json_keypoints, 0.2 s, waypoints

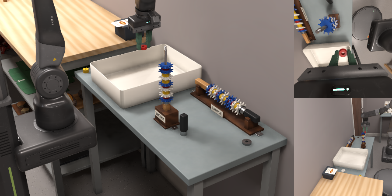R 407 -81 312, 1 16 -99, -100 1 0, 27. Base. Camera -380 -1478 979, 43 76 -49, 86 -51 -4
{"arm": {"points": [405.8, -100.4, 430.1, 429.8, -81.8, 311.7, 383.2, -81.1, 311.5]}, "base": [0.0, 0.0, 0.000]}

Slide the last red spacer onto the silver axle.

{"arm": {"points": [428.0, -134.2, 461.9, 446.8, -115.4, 343.5, 410.0, -114.9, 343.4]}, "base": [0.1, 0.0, 0.000]}
